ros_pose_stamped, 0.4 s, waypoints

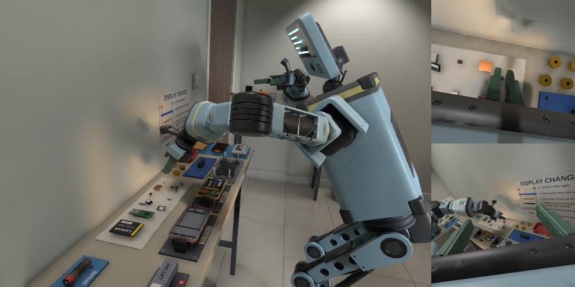R 416 -37 368, 50 86 -7, 85 -51 -12, 110. L 578 428 65, 51 12 -85, 25 -97 1, 9. Base. Camera -43 1112 459, 50 -81 -30, -85 -53 4
right_pose: {position: {x: 0.4165, y: -0.0366, z: 0.3684}, orientation: {x: -0.654, y: -0.327, z: -0.571, w: 0.373}}
right_gripper: {position: 0.1100}
left_pose: {position: {x: 0.5783, y: 0.4279, z: 0.0646}, orientation: {x: -0.954, y: -0.121, z: -0.273, w: 0.030}}
left_gripper: {position: 0.0092}
base: {forward: 0.0000, left: 0.0000, turn_left: 0.000}

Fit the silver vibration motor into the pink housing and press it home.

right_pose: {position: {x: 0.4161, y: -0.0359, z: 0.3685}, orientation: {x: -0.654, y: -0.327, z: -0.571, w: 0.373}}
left_pose: {position: {x: 0.4452, y: 0.4858, z: 0.0687}, orientation: {x: -0.961, y: -0.007, z: -0.274, w: -0.036}}
left_gripper: {position: 0.0086}
base: {forward: -0.0001, left: 0.0000, turn_left: 0.000}
